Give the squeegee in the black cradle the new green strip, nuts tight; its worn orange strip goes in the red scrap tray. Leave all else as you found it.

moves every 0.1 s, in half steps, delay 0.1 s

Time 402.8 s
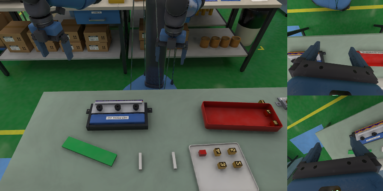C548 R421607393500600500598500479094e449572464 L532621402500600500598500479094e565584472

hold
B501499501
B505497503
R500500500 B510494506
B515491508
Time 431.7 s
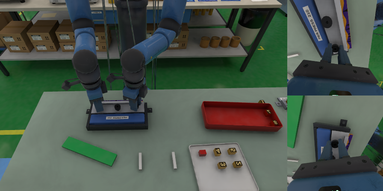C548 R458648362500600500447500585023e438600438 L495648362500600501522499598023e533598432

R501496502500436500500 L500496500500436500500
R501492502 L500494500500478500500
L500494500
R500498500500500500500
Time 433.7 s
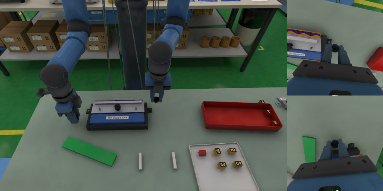C548 R434655352500600500499500600023e434599432 L517647370500600500599500489023e541600444

R500514500 L508538502500592500500
L503532501500570500500
L501526502500540500500
L500518500500514500500
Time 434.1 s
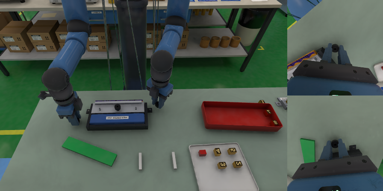C548 R434658352500600500499500600023e434599432 L519655370500600501574501433023e541601446

R501500502 L500512500
R501500502500500500517 L500508500498500501517
R500500500
L500500500500500500500
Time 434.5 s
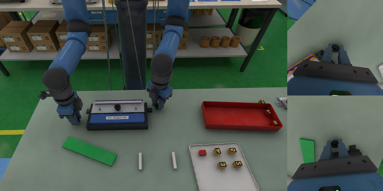C548 R434658352500600500499500600023e434599432 L519658370499600500573501431023e541601447

hold
hold
hold
hold
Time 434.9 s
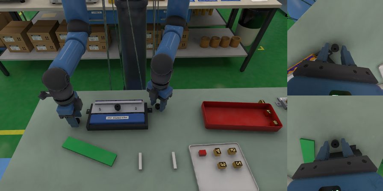C548 R434658352500600500499500600040e434599432 L519658370500600500573501431040e541601447

hold
R500496500 L498490501500516500500
R500492500 L498476501500536500500
R500486500 L497456499500564500500
R501480502 L489442498500590500500
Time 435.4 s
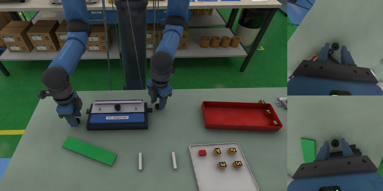C548 R434656352500600500499500600040e434599432 L519653370500600500551501414040e541601446

R499472503 L469442494500606500500
R499464506 L447450490500610500500
R497460514 L427470485500610500500
R496460522 L413492482500612500500
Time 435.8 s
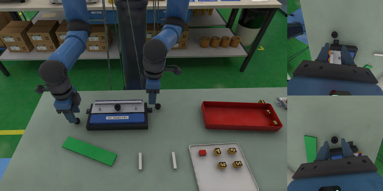C548 R434650353500600500499500600040e434599433 L510643368500600500483500402040e540600442

R496468529 L406500482500612500500
R496480534 L406500482500610500500
R496490534 L410500481500610500500
R497496528 L416502483500610500500
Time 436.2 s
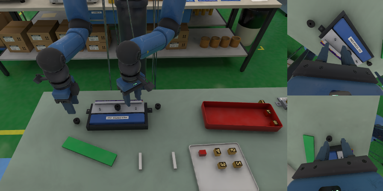C548 R433644360500600500499500600040e434600438 L490643365501600500415501448040e532598432

R499498523 L433510487501608502500
R498500518 L454520490499602503500
R499500513 L478526496499576503500
R500500507 L494524499498548501460
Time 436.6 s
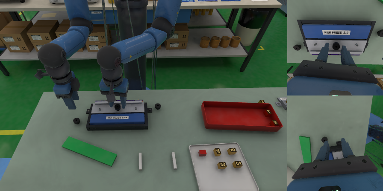C548 R433644365500600500499500600040e434600443 L477647362501600500404501528040e524596426

L502514499500522500500
L503504501500506500500
L500500500
hold
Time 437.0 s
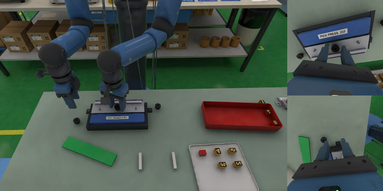C548 R433644365500600500499500600040e434600443 L477648362501600500407501537036e524596426

hold
hold
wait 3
L500500500500450500500
L500500500500400500500
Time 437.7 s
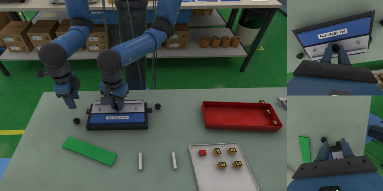C548 R433644365500600500499500600040e434600443 L477648362500600500407500537023e524596426

L500500500500382500500
L500500500500382500500
L500500500500382500500
L500500500500380500500
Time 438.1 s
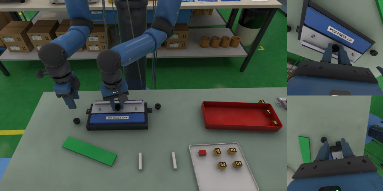C548 R433644365500600500499500600040e434600443 L477648362501600500414501449023e524596426

L501500502500380500500
L501500502500382500500
L501500502500382500500
L501498502500380500500
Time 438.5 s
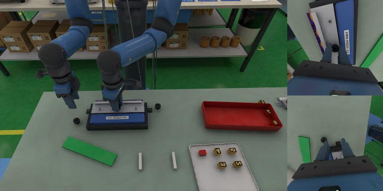C548 R433644365500600500499500600040e434600443 L477648362500600500476501403023e524596426

L501500502500382500500
L501500502500382500500
L501500502500382500500
L501500502500380500500
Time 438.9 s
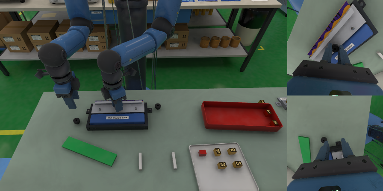C548 R433644365500600500499500600040e434600443 L477648362500600500569500428023e524596426

L501500502500380500500
L501500502500382500500
L501500502500382500500
L501500502500382500500
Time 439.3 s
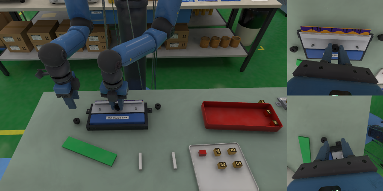C548 R433644365500600500499500600040e434600443 L477648362500600500600500509023e525596426

L500500500500380500500
L500500500500382500500
L500500500500382500500
L500500500500388500510
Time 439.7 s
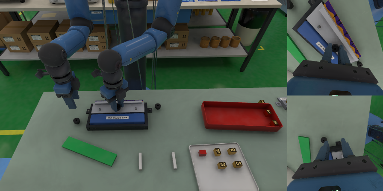C548 R433644365500600500499500600040e434600443 L477648362500600500564500577023e525596426

L500500500500430500500
L500500500500476500500
hold
hold
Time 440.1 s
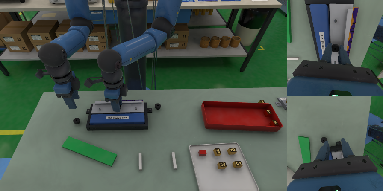C548 R433644365500600500499500600040e434600443 L477648362500600500515500599031e525596426

hold
L500498500500508500500
L500498500500548500500
L500498500500590500500
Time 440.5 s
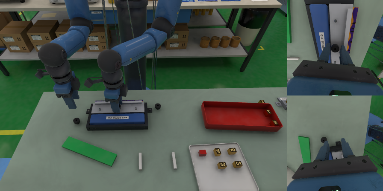C548 R433644365500600500499500600040e434600443 L477648362500600500518500598033e525596426

L500500500500608500500
L500500500500612500500
L501500502500614500500
L501500502500614500500
